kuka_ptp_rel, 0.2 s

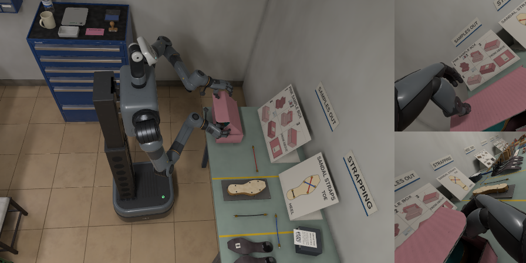R joints 10 13 -57 93 -57 -82 165, 543 -25 139, 88 27 -40, 29 -96 0, 0, tips 17 38 123, 24 55 124, 6 53 124, -14 43 56. L joints 32 68 -55 137 3 -71 82, 536 143 258, 39 -1 -92, -92 3 -39, 55, tips 17 -11 123, 27 -82 124, 6 -83 124, -16 -83 121. Torso joints 741. Base. Camera 79 -969 1543, 16 55 -82, 98 -15 9

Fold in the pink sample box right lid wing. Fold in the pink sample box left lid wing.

R: PTP_REL {A1 -0.01, A2 -0.03, A3 -0.03, A4 0.12, A5 -0.04, A6 -0.10, A7 -0.11}
L: PTP_REL {A1 4.70, A2 -6.00, A3 -2.61, A4 -2.40, A5 4.83, A6 -2.15, A7 -3.67}
L: GRIP(55.6)
